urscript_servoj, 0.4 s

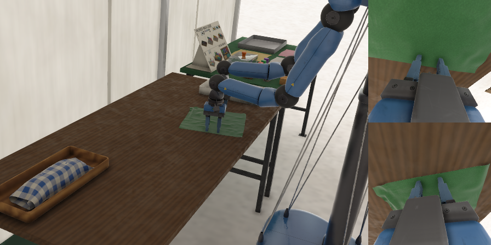R joints -13 26 62 0 -88 90, 574 -105 814, 0 0 -100, -98 -21 0, 42. L joints -9 15 78 0 -93 -68, 521 140 815, -1 -1 -100, -98 -21 1, 42. Torso joints 735. Base. Camera -31 1911 1632, 34 -85 -40, -92 -39 7
servoj([-0.2190, 0.4489, 1.0788, 0.0026, -1.5279, 1.5765]) # right
rq_move(142) # right
servoj([-0.1651, 0.2634, 1.3591, 0.0082, -1.6302, -1.1942]) # left
rq_move(142) # left
set_torso([0.735])
set_base([0.000, 0.000, 0.0000])

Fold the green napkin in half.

servoj([-0.2189, 0.4541, 1.0589, 0.0030, -1.5139, 1.5760]) # right
servoj([-0.1646, 0.2665, 1.3432, 0.0082, -1.6167, -1.1941]) # left
